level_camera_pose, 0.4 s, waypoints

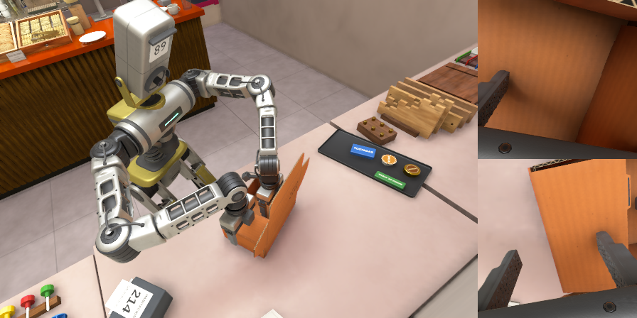R -74 715 390, 1 100 0, 54 0 84, 80. L 26 813 543, 1 100 1, 54 -1 84, 98. Base. Camera 829, -8 72 69, 99 12 0
R482679348501600500554500584080 L506703386501600501554499584098 B500500500

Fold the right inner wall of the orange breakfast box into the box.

R486690348516598490553500585049 L506707386503600505554494584098
